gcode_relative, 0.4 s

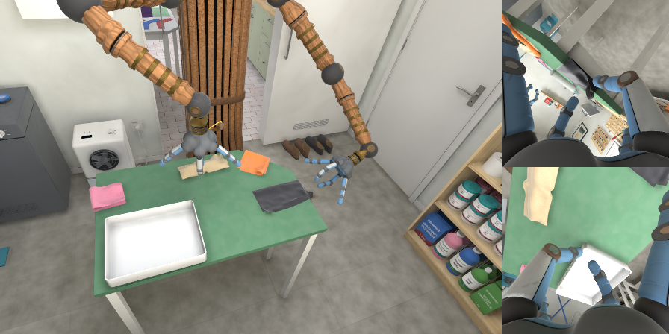R 620 -247 1061, 0 0 -100, 97 -26 0, 22, tips 0 -21 179, 146 0 157, 0 21 179, -146 0 157. L 675 319 866, 6 -86 -50, -4 50 -86, 47, tips 0 33 179, 144 0 160, 0 -34 178, -146 0 158. Base. Camera 1398 -402 1860, -64 30 -70, 34 94 9

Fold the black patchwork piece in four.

T1 G91 G1 X0.0 Y0.0 Z0.0 A0.0 B0.0 C0.0 S21.6
T2 G91 G1 X1.1 Y-5.6 Z2.4 A5.6 B0.3 C-0.4 S65.2
T2 M100 (thumb) 0.0 8.9 0.0
T2 M100 (middle) 0.0 -8.9 0.0
